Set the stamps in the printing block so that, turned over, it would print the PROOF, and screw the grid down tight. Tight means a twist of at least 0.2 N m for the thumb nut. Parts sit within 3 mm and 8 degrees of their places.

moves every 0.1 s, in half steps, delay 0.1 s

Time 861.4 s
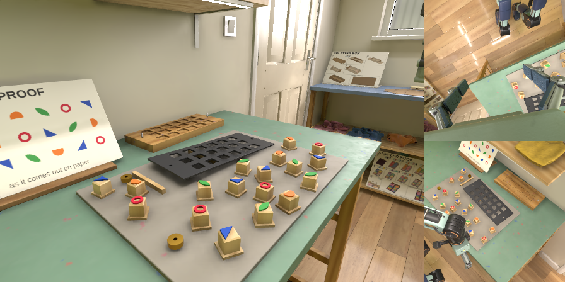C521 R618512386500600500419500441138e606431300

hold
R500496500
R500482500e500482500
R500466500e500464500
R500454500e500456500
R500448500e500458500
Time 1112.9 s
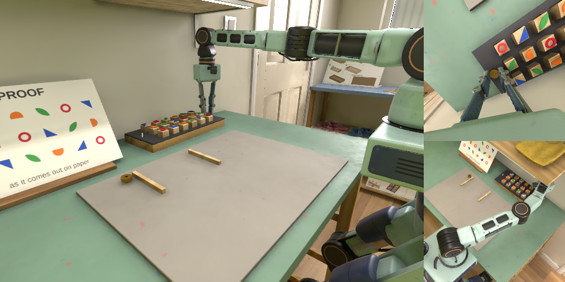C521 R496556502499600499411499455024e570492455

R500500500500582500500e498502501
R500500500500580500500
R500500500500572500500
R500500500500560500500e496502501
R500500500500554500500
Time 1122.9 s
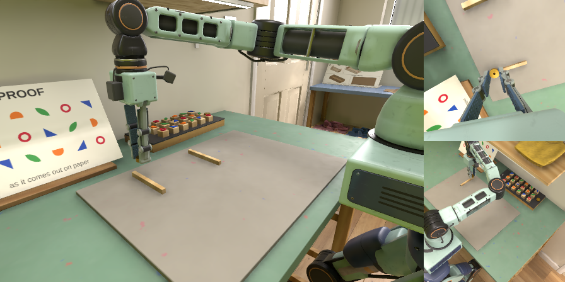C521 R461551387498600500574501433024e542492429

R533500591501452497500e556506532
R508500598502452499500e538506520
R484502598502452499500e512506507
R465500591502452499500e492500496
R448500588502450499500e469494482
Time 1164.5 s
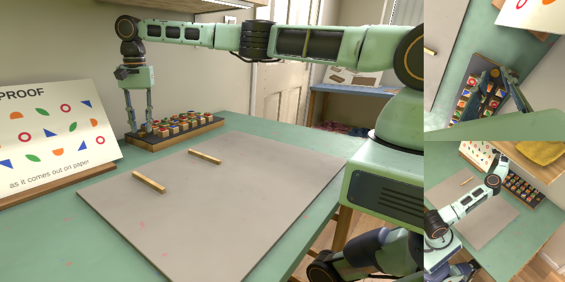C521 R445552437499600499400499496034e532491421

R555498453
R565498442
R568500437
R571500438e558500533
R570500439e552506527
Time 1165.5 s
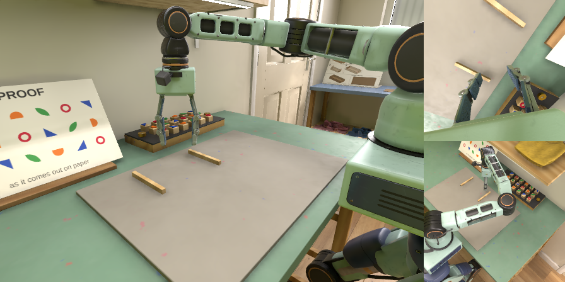C521 R480551405498600501400498496070e563488438

R570468439e531480506
R566446441e526470502
R556434448e522464500
R544434458e511464495
R528444474
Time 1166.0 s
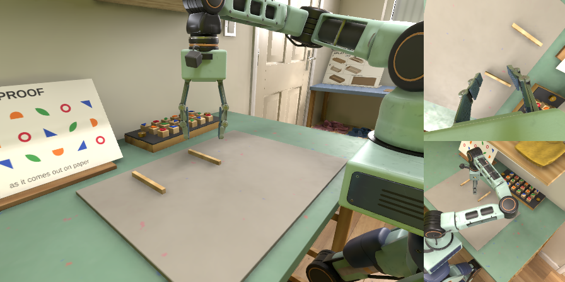C521 R497538390498600500400498496070e570480439

R512460489e503464491
R505478497e502472492
hold
hold
hold
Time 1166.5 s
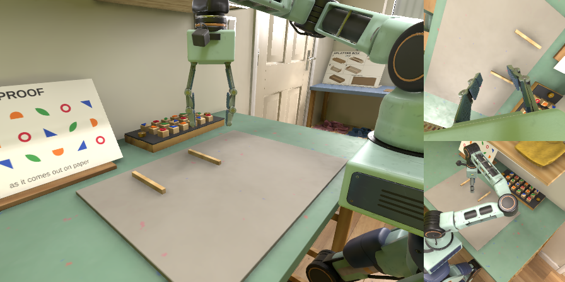C521 R499532389499600500400499496070e571475438

hold
hold
hold
hold
hold
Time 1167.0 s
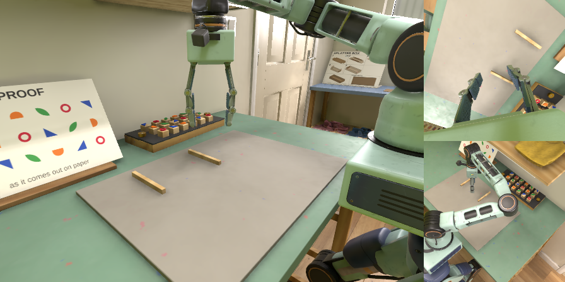C521 R499532388499600500400499496070e571475438

hold
hold
hold
hold
hold
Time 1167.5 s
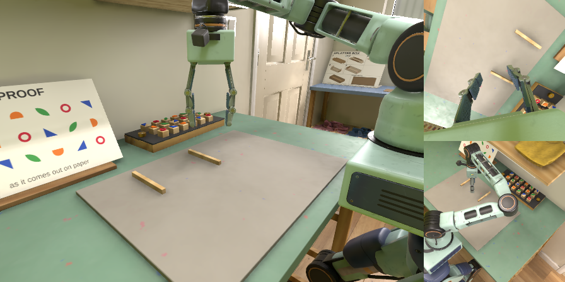C521 R499532388499600500400499496070e571475438

done
